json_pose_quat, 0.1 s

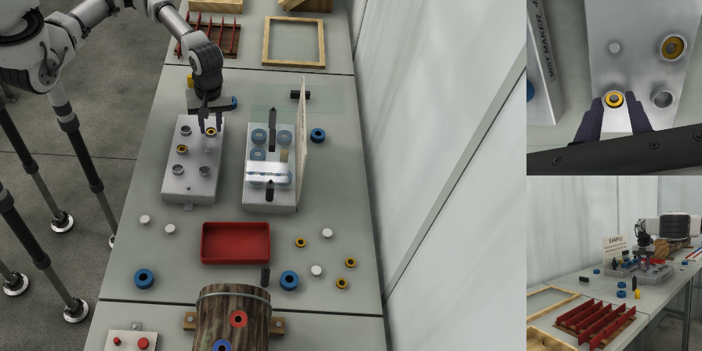R 593 171 66, 0 -1 -100, -87 -50 0, 32. Base. Camera 984 -621 968, -18 60 -78, 94 33 4
{"arm": {"position": [0.593, 0.171, 0.066], "rotation": [0.003, 0.865, -0.501, 0.001], "gripper": 0.032}, "base": [0.000, 0.000, 0.000]}

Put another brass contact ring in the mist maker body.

{"arm": {"position": [0.596, 0.169, 0.094], "rotation": [0.002, 0.865, -0.501, 0.001], "gripper": 0.036}}
